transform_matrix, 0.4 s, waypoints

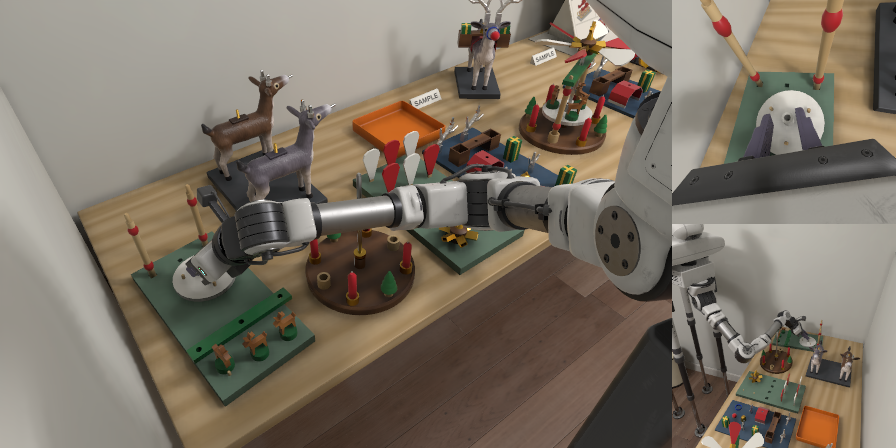R 677 419 67, 56 44 -70, 62 -78 1, 32. Base. Camera 43 370 679, 71 -22 -67, -33 -94 -4
matrix: 0.540 0.624 0.565 0.677 0.438 -0.781 0.444 0.419 0.718 0.007 -0.696 0.067; gripper: 0.032
base: 0.000 0.000 0.000

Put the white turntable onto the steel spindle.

matrix: 0.566 0.575 0.591 0.685 0.403 -0.818 0.410 0.422 0.719 0.006 -0.695 0.068
